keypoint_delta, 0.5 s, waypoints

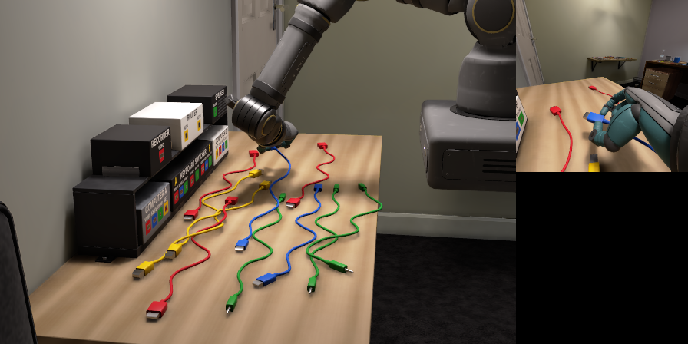R 26 358 1419, -27 69 67, 86 -14 49, 5, tips 15 26 90, 15 51 92, 5 38 53. Base. Camera 1165, 0 28 96, 100 1 0

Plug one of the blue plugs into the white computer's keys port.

R528494581431502420404505432t500504498i501496498m500500500 B500500500
